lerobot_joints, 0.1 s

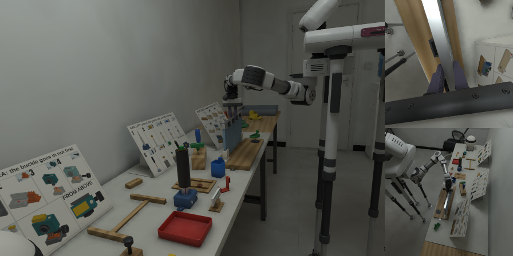R joints -59 108 84 125 72 85 -155, 621 -37 223, 0 1 -100, 100 -1 0, 19. Torso joints 657. Base. Camera 259 1381 517, 40 -89 -23, -92 -39 -7
{"j1.pos": -59.2, "j2.pos": 108.4, "j3.pos": 84.4, "j4.pos": 125.3, "j5.pos": 72.0, "j6.pos": 84.5, "j7.pos": -155.4, "grip.pos": 17, "t1.pos": 657.5, "forward.pos": 0.0, "left.pos": 0.0, "turn_left.pos": 0.0}

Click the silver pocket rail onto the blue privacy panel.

{"j1.pos": -59.2, "j2.pos": 108.0, "j3.pos": 84.7, "j4.pos": 125.0, "j5.pos": 71.8, "j6.pos": 84.5, "j7.pos": -155.0, "grip.pos": 0, "t1.pos": 657.8, "forward.pos": 0.0, "left.pos": 0.0, "turn_left.pos": 0.0}
